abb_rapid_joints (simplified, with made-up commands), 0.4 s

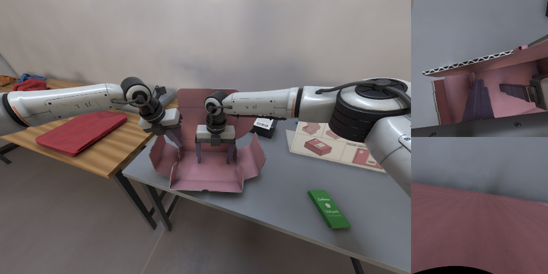R joints 99 8 -112 69 -74 75 -121, 531 -35 795, 1 0 -100, -4 -100 0, 110. L joints 98 37 -98 92 -88 64 -129, 563 106 864, 27 -28 -92, -12 -96 25, 0. Torso joints 258. Base. Head 0 40. Camera 151 0 1238, 77 0 -64, 0 -100 0
T_ROB_R: MoveAbsJ [99.1,8.3,-111.6,68.9,-74.0,74.7,-121.1], v10, fine, tool0;
T_ROB_R: g_MoveTo 109.7;
T_ROB_L: MoveAbsJ [97.8,36.8,-97.8,92.3,-87.6,64.3,-129.0], v10, fine, tool0;
T_ROB_L: g_MoveTo 0.0;
Set_torso [258.5];
Set_base [0.0,0.0,0.0];
Set_head [0.0,40.0];

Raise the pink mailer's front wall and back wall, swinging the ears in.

T_ROB_R: MoveAbsJ [101.1,9.0,-110.4,69.8,-72.8,76.8,-120.7], v50, fine, tool0;
T_ROB_R: g_MoveTo 110.0;
T_ROB_L: MoveAbsJ [97.2,36.4,-98.2,91.2,-87.2,64.6,-129.6], v20, fine, tool0;
Set_torso [257.2];
Set_base [0.3,-0.1,0.0];
